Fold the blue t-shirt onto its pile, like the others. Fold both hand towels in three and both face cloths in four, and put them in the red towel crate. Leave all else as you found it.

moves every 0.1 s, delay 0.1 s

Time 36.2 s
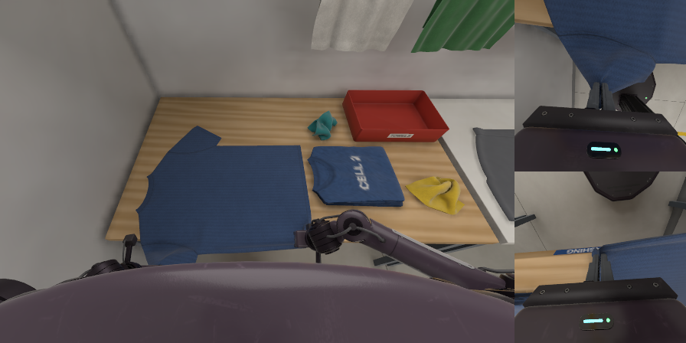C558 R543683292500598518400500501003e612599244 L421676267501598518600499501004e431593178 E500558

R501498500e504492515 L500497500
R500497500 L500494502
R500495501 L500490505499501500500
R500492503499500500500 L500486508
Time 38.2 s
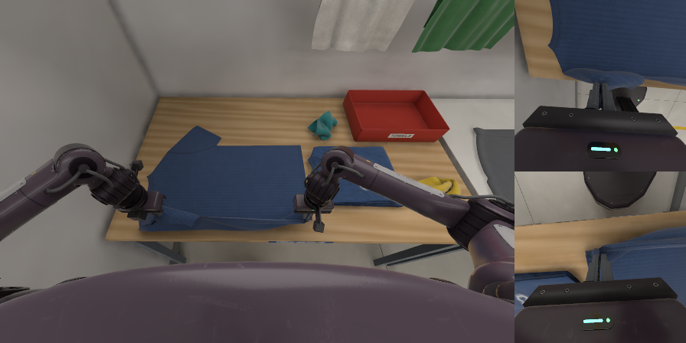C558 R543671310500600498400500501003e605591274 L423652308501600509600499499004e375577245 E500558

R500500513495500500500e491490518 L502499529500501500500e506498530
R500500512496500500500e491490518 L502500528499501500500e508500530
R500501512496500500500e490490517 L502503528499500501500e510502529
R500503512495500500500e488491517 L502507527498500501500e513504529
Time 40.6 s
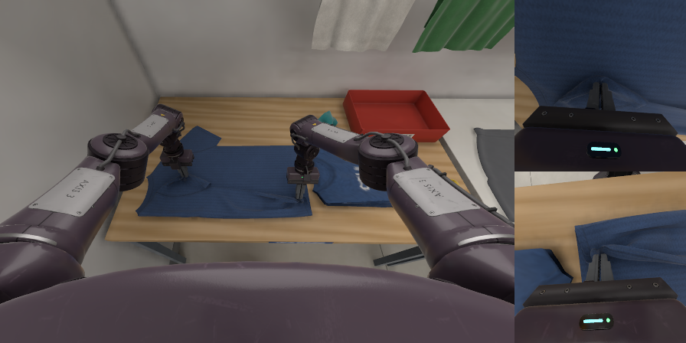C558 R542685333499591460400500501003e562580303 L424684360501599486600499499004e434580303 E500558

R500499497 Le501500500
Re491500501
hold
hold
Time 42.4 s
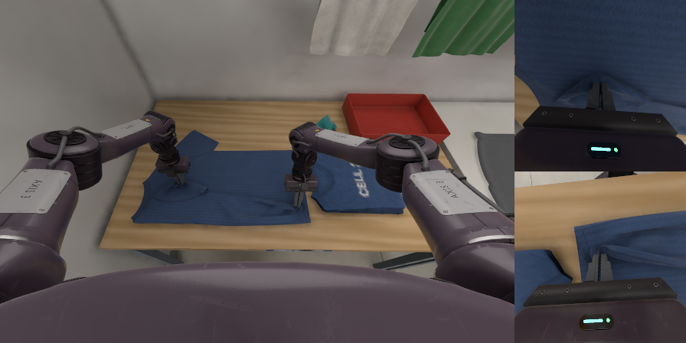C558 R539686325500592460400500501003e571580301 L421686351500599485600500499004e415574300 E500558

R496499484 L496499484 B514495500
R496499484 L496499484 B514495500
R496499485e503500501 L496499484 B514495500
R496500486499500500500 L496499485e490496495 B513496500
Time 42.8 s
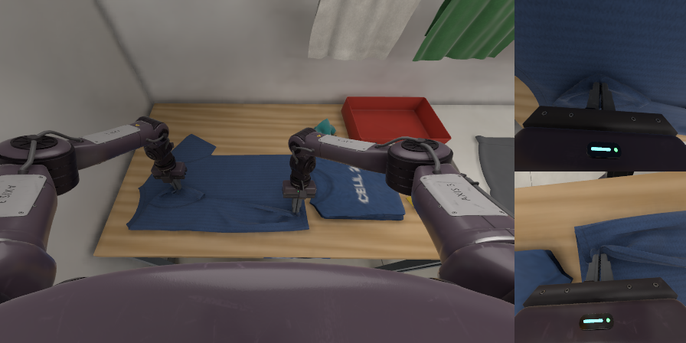C558 R537685319500592460400500501003e576580299 L419685344500599485600500499004e406573296 E500558

R497499487 L496498487 B512496500
R497499488 L497498489 B510496500
R498499490 L497499489 B508497500
R499499492 L498499491 B507498500
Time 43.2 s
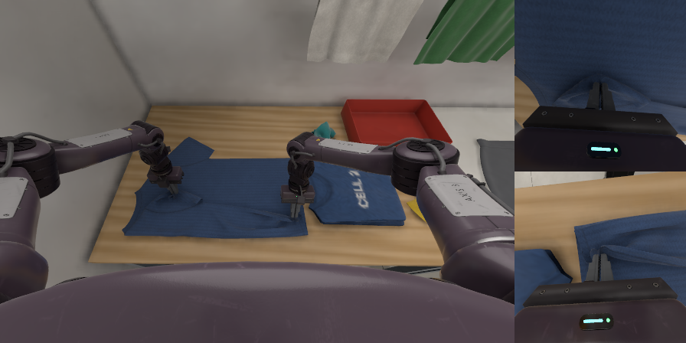C558 R535685314500591459400500501003e578580299 L418685339500599484600500499004e401570293 E500558

R499499493 L499499493 B505498500
hold
R500500498 L500499498
hold
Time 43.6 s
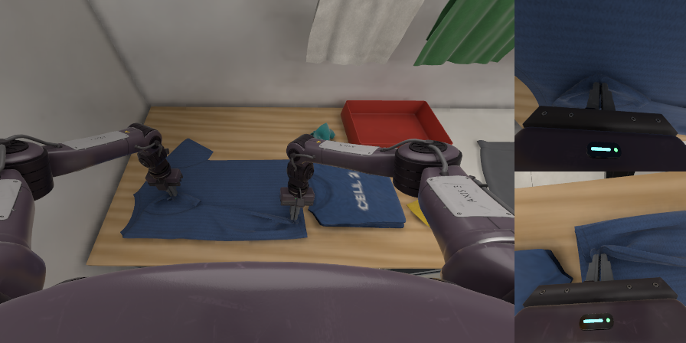C558 R535685312500591459400500501003e579580299 L417685337500599484600500499004e399570292 E500558

hold
hold
hold
hold
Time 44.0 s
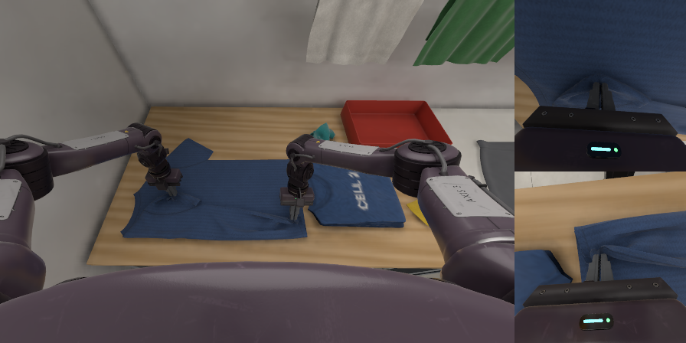C558 R534685312500591459400500501003e579580299 L417685338500599485600500499004e399570292 E500558

R501500499
Re493498500 Le507499503
Re490495500 Le510497504
Re488492500 L501500499e513496505
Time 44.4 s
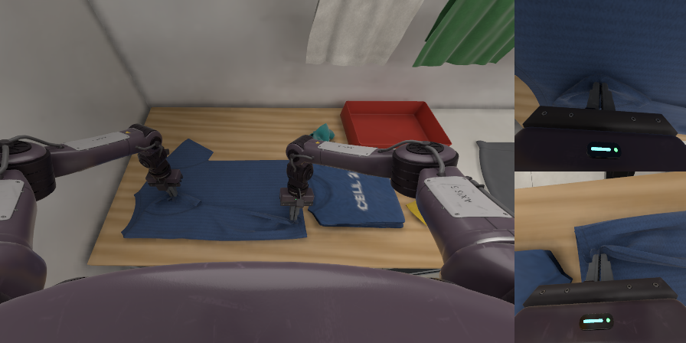C558 R534687312500591459400500501003e579582299 L417687338500599484600500499004e400572292 E500558

Re487492499 Le514496505
Re486492499 Le514495504
Re486492499 Le514495504
Re487493499 Le514496504
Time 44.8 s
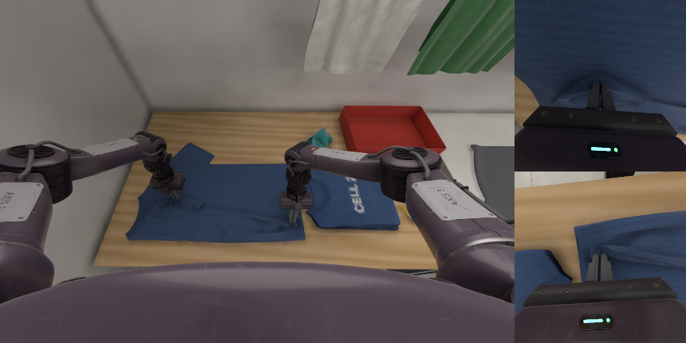C558 R534694312500591459400500501003e574585299 L417694338500599484600500499004e404576293 E500558

R501499498e488494498 L501498499e512497503
Re491496499 L501498498e510499502
hold
hold
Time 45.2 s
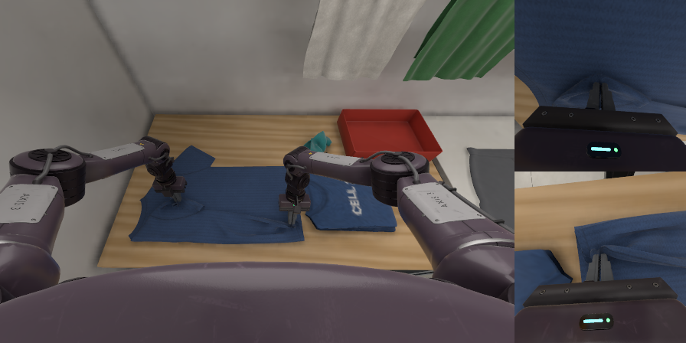C558 R535699312500591459400500501003e571587298 L417699338500599484600500499004e407579294 E500558

hold
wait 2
L500496497
R501497498501500500500 L500494495501500500500
R501496497 L500490491502500500500
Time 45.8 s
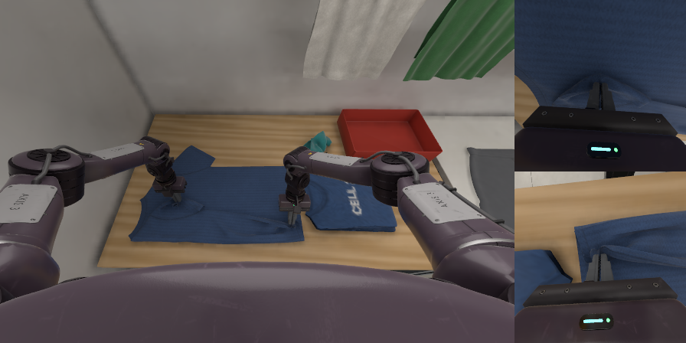C558 R534699312500591459400500501003e571587298 L417698337500599484600500499004e407578294 E500558

R501495496502500500500 L501486487502500500500
R501493495503500500500 L501482483502500500500
R501492494503500500500 L501479479503500500500
R502492493503500500500 L501477478503500500500
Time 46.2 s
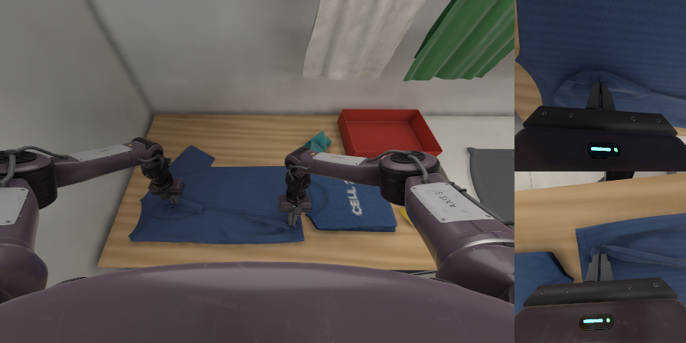C558 R535697311500592462400500501003e576586297 L417693332500599488600500499004e397574289 E500558

R502491493504500500500 L501476479503500500500
R501489493504500501500 L501475479503500500500
R501488492504500501500 L501474479
R501487491504500500500 L501473479502500500500
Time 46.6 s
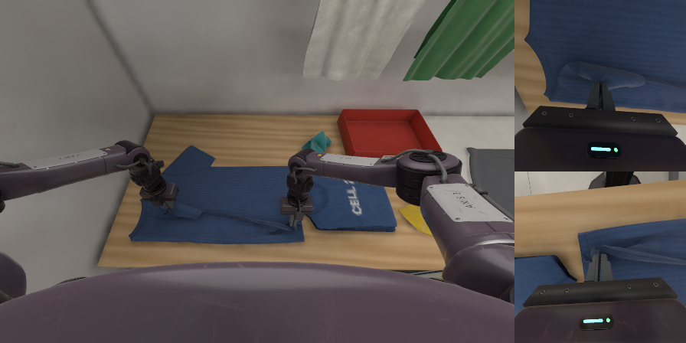C558 R535693309500594467400500501003e583584296 L417683323500600493600500499004e385567279 E500558

R501487490504500500500 L500472479503500500500
R502486489504500500500 L500471479503500500500e484483477
R502486489504500500500 L500472478502500500500e487484479
R501486489504500500500 L500473478502500500500
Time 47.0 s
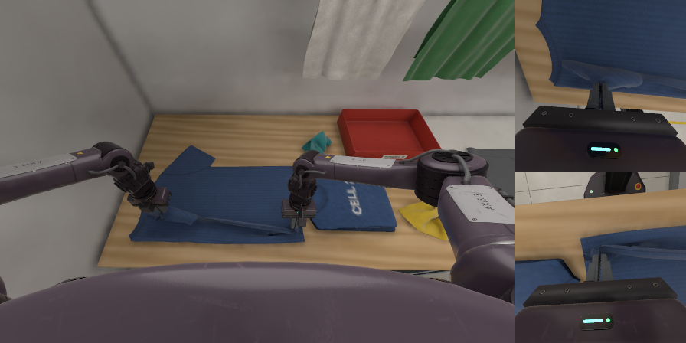C558 R535687305500596473400500501003e590581294 L416671315500600497600500499004e377560268 E500558

R501487488504500500500 L501475479502500500500
R501489487505500500500 L501479478503500500500
R502492486505500500500 L500483477
R501495484506500500500 L500488475502500500500
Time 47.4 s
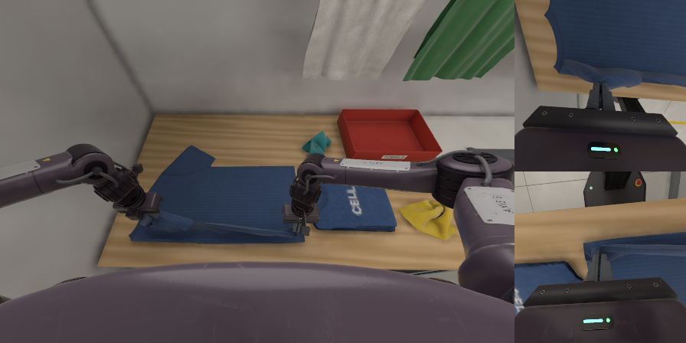C558 R535682300500598480400500501003e596579292 L416660305500600501600500499004e372555257 E500558

R501498484507500500500 L500493473502500500500
R502501481508500500500e509500493 L500496470502500500500
R502504477509500500500e509501492 L500498469503500500500
R501506476509500500500 L500499469
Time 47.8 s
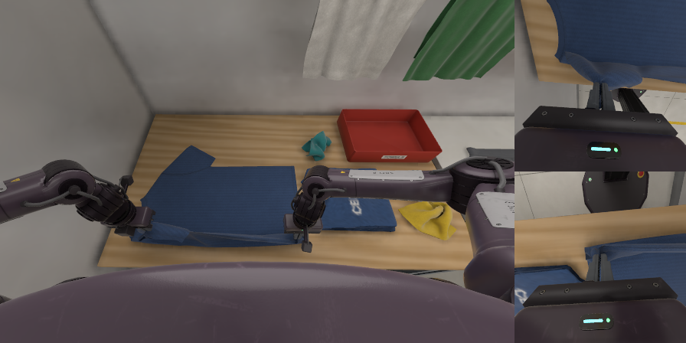C558 R535681293500600490400500501003e601579288 L416656294500600504600500499004e369552244 E500558

R501508477508500500500 L500500470502500500500
R502510479507500500500 L500507473502500500500
R501512481506500501500 L500514476502500500500
R501512484505500501500 L500516481502500500500
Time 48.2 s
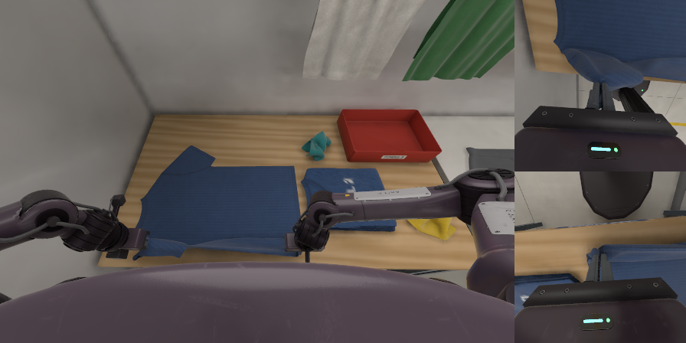C558 R535685284501600503400500501003e603582285 L415658282500600508600500499004e369549233 E500558

R502511488504500500500 L500515486502500500500
R501508492 L500512491
R501505495 L500507495501500500500
L500503497
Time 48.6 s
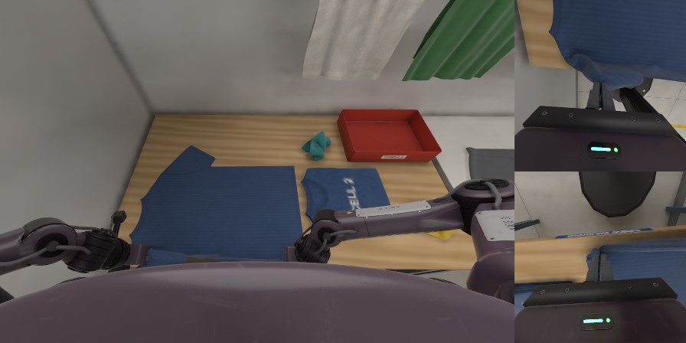C558 R535689279500600508400500501003e604585282 L415665276500599510600500499004e369548230 E500558

R501500499
hold
hold
hold
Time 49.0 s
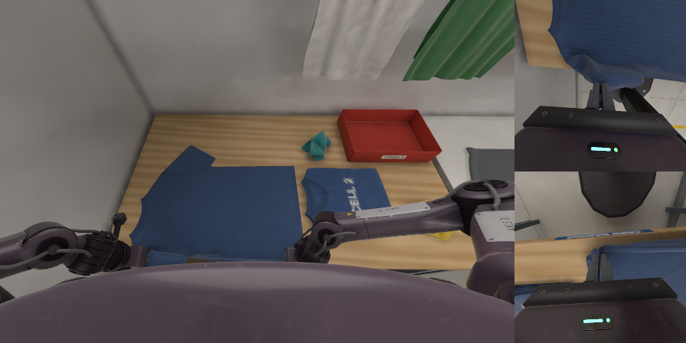C558 R536690278500600508400500501003e604585281 L415666275500599510600500499004e369547230 E500558

L501499499
R501500498 L502499498
hold
hold
L501499499
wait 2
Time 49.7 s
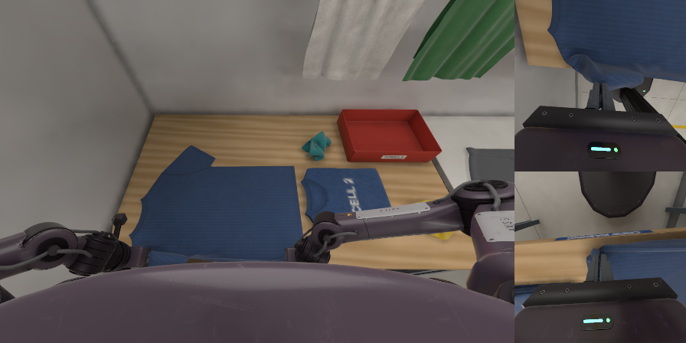C558 R536690278500600508400500501003e604585281 L415665275500599510600500499004e369547230 E500558

L501499499
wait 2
R501499500 L501498500
R501498501498500500500 L501497502499500500500
R500498503496500500500 L501496505498500500500
R500499505494499500500 L501495509498500500500
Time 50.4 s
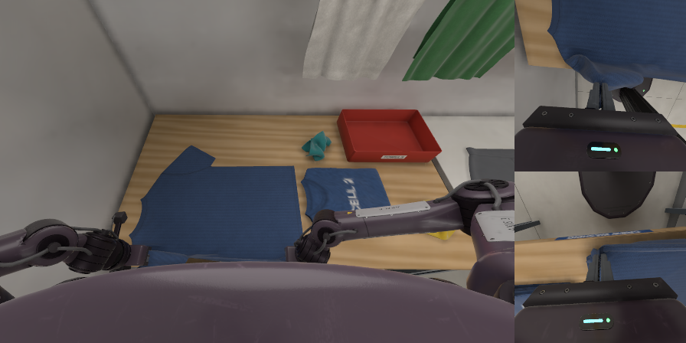C558 R536690279500600506400500501003e604585282 L415665276501600509600499499004e369548231 E500558

R501499507491500500500 L500495512497500500500
R501499508490500500500 L501496514495500500500
R501499508490500500500e491496511 L501497516494500501500
R501499509489500500500 L501499516494500501500
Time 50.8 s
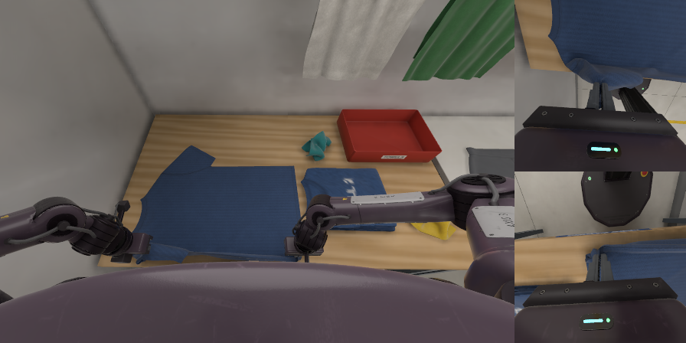C558 R535689282500600493400500501003e602584284 L415663282501600503600499499004e369550236 E500558

R501500508489500500500 L501503517494500500500
R501502507490500500500 L502508517494500500500
R500503507490500500500 L502513518493500500500
R500504507490500500500 L502516518493500500500e511511540
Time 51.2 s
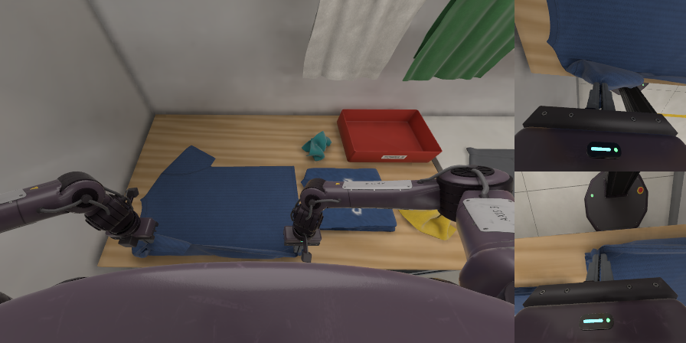C558 R536690286500597477400500501003e598583288 L416666289501600494600499499004e370554249 E500558

R500505507490500500500 L502518519493500501500
R501505507491500500500 L502518519493500501500
R501505506491500500500 L502518517494500500500
R501505505492500500500 L501516517495500500500
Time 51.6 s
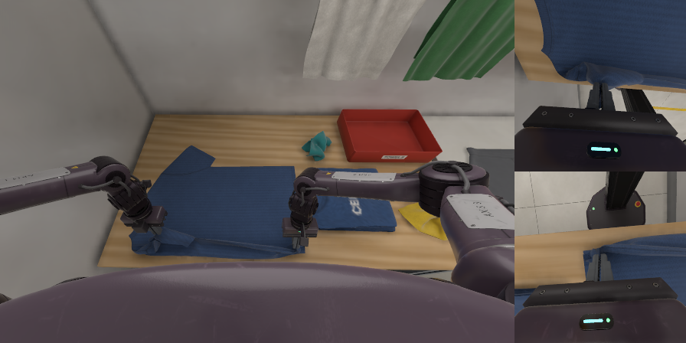C558 R535692289500593462400500501003e592585291 L416674298500598482600500499004e376560265 E500558

R501505505492500500500 L501516517495500500500
R500505506492500500500 L502516517494500500500
R500505506492500500500e476502509 L502516517494500500500
R501505505492500500500e474501510 L502516518495500500500
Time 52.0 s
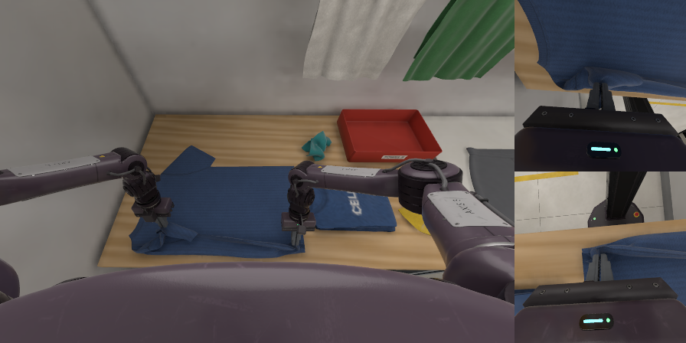C558 R535695292500587451400500501003e584587294 L417682306501596473600499500004e383566277 E500558

R501505505493499500500e472502509 L501516517495501501500
R501504505493499500500e470503507 L501516516496501501500
R501504505493500500500e466504505 L501516517496500500500
R501505505493500500500e461506503 L501517517496500500500
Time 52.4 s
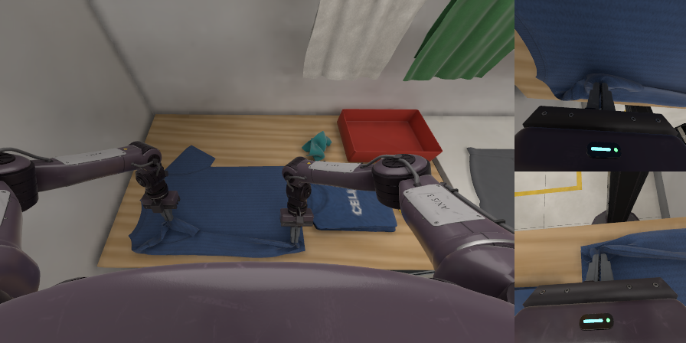C558 R535697294500580441400500500003e573588297 L417689314500594466600500499004e394572287 E500558

R502505504493500500500e455509499 L501516516496500501500
R501504504494500500500e451511494 L501516515496500501500
R502503502495500499500e451511489 L501513513497500500500
R500501504497500500500 L500509510498500500500
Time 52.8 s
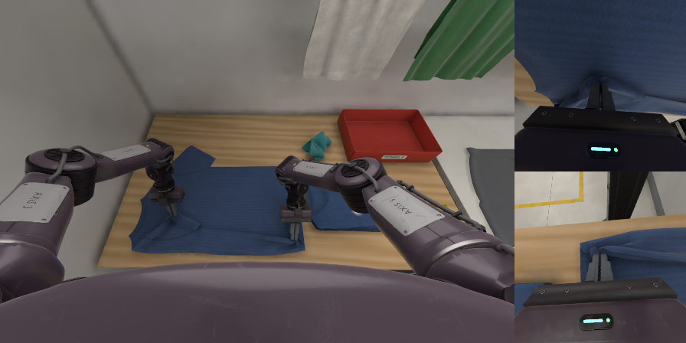C558 R535699297500574432400500501003e555591296 L417697321500591459600499499004e411580295 E500558

R498499505 L500505506
R500499501500500500500e494498500 L502502503500500501500
Re501496503
R502498497 L502499499
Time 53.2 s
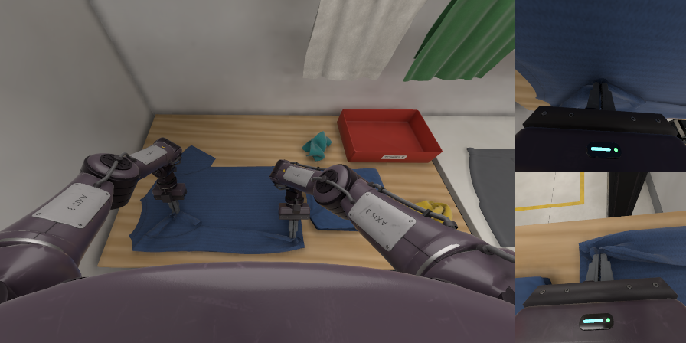C558 R535700299500572431400500501002e545594294 L417700325500590457600500499004e427588298 E500558

hold
hold
hold
hold
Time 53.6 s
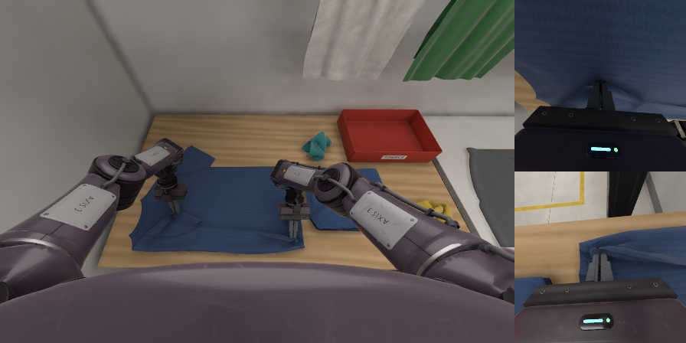C558 R535700299500572431400500501002e545593294 L417701325500591457600500499004e429589297 E500558

hold
R502497496
hold
hold
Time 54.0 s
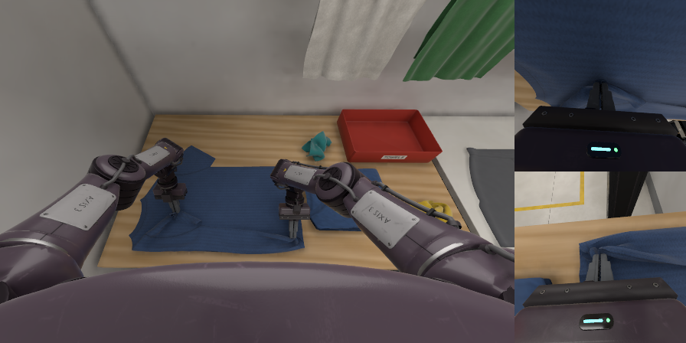C558 R535700299500572431400500501002e546593295 L417701325500591458600500499004e429589297 E500558

hold
hold
R501498497500500500513 L501498496500500500512
hold
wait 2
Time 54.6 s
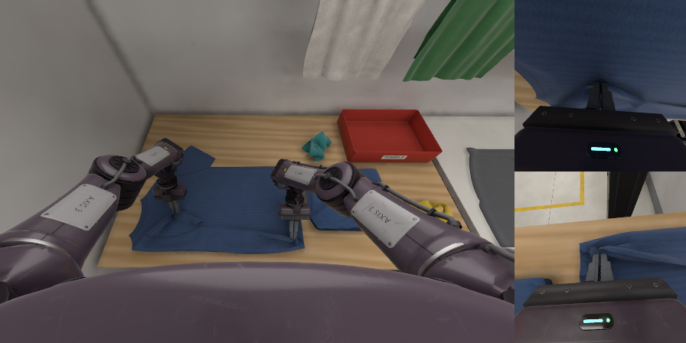C558 R535700299500572431400500501002e546593295 L417701325500590457600500499004e429589297 E500558

hold
L501497497
hold
hold
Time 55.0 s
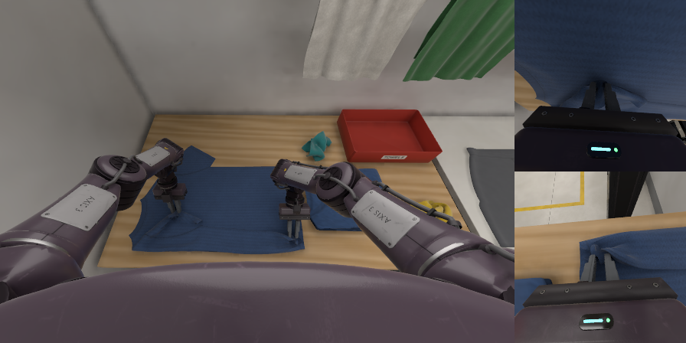C558 R535700298500572431400500501015e546593295 L417701325500590457600500499016e429589297 E500558

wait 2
R502498496501500500514e506497504 L501497495501500500520e488495501
R502497496503500500500e518493508 L501495494502500500500e477491500
R502494497505500500500e533487511 L500493493503500500500
R501492497508500500500e544484511 L501491495505500500500
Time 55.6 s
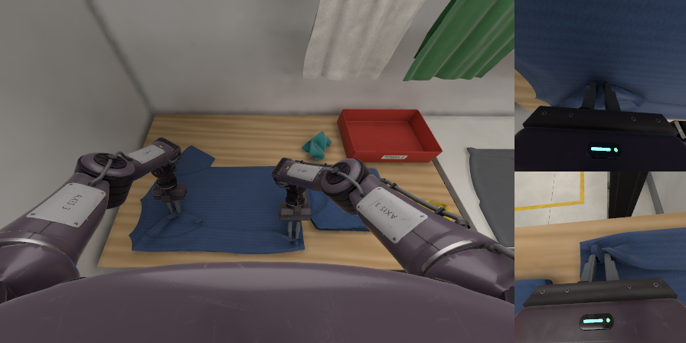C558 R535699298500573432400500501015e550591297 L417700325500591459600500499019e423586297 E500558

R501492497512500501500e550485506 L501489497508500500500
R501492497514500501500e546486501 L502489494510500500500e460488482
R500495495515500500500e539490496 L502493490510500500500
R499497494516500500500e533494493 L500498486510500499500
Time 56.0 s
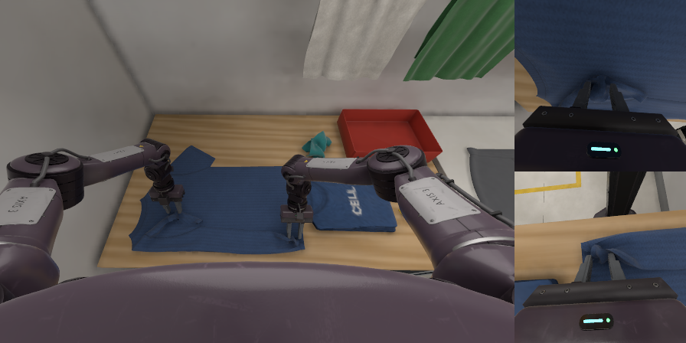C558 R535697297500584445400500501029e572584299 L417696323500595469600500499036e404579291 E500558

R499499492516500500500 L499501482511500499500
R499500490515500500500 L499502480511500500500
R499502490515500501500 L500504481511500500500
R500504492516500501500 L500506485511500499500
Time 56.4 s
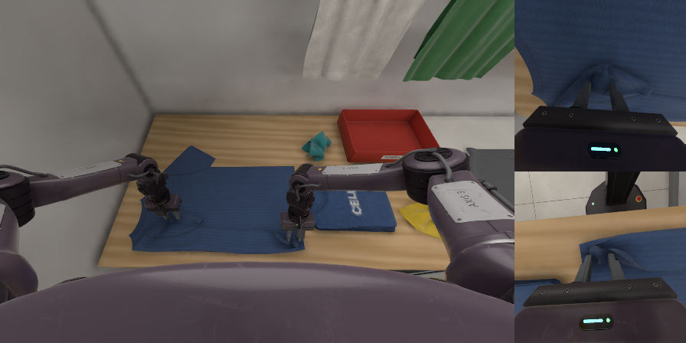C558 R535696295500594467400501501029e586582296 L416697316500599485600500499036e390576280 E500558

R500508494516500500500 L499510489509500500500
R499511497514500500500 L500512494507500500500
R499511504512500500500 L501509504504500500500
R501508510510500500500e500501500 L500504514
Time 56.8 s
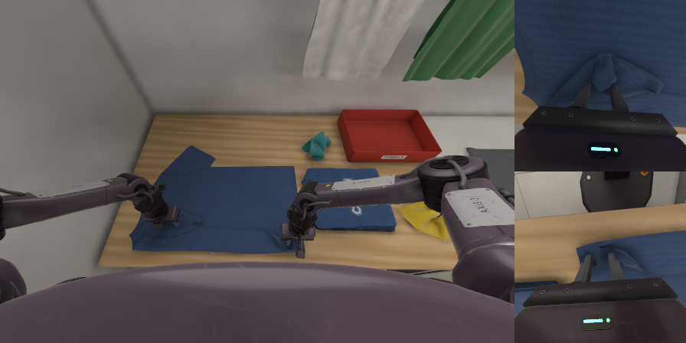C558 R534700293500599490400500501029e592583293 L416701312500600499600500499036e384576273 E500558

R501504513506500500500 L501501518
R501501513503500500500 L501499518
R501499512 L501499517
R501499512 L501499516
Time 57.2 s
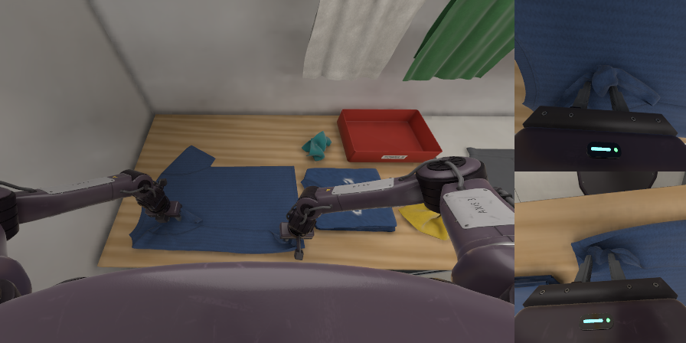C558 R534702298500600500400500501029e591583292 L416702319500600500600500499036e387578276 E500558

R500499512 L501499516
R500500511 L500499517
R501500512 L501499517
R501499512 L501498517e512501513
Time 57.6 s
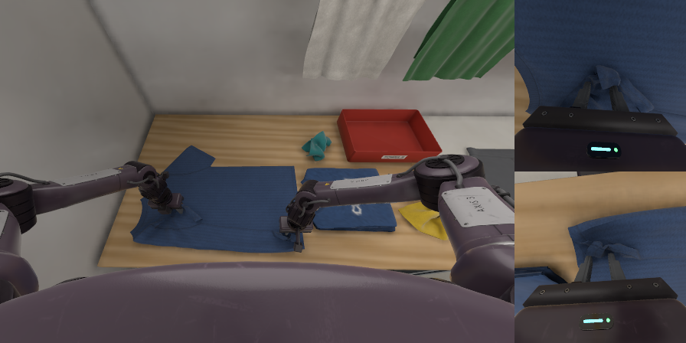C558 R534702304500600500400500501029e590583293 L416702327500600500600500499036e391579280 E500558

R501499512 L500499517e513501513
R501500512 L501499517e514503512
R501499513 L501499516e515504511
R500499513 L501499516e516504511
